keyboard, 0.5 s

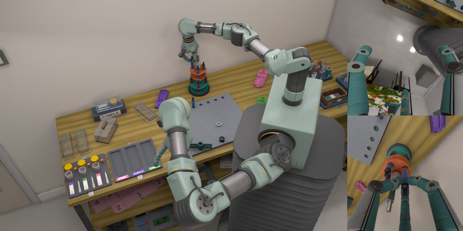R 3 1203 1548, 7 99 13, -44 -8 89, 11, tips 0 -14 146, 11 7 146, -12 7 146. L -57 966 699, 0 100 0, 36 0 93, 142, tips 0 82 147, 71 -41 147, -71 -41 147. Base. Camera 1429, -6 73 68, 100 8 0

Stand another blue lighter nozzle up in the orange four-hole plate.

R> f32 s1 x11
